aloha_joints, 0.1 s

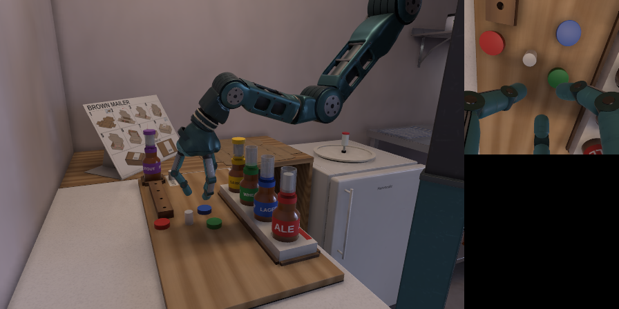R joints -67 37 70 -17 -71 -154, 323 502 1029, -1 0 -100, -75 -66 1, 39, tips 0 -28 152, 24 14 153, -24 14 152. Torso joints 834. Base. Camera -162 963 1314, 62 -73 -28, -77 -64 0
[-1.171, 0.645, 1.223, -0.292, -1.241, -2.687, 0.27, 0.000, -0.028, 0.152, 0.024, 0.014, 0.153, -0.024, 0.014, 0.152, 0.834, 0.000, 0.000, 0.000]

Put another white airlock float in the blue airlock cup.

[-1.124, 0.694, 1.009, -0.303, -1.064, -2.664, 0.27, 0.000, -0.029, 0.152, 0.024, 0.013, 0.153, -0.024, 0.014, 0.152, 0.834, 0.000, 0.000, 0.000]
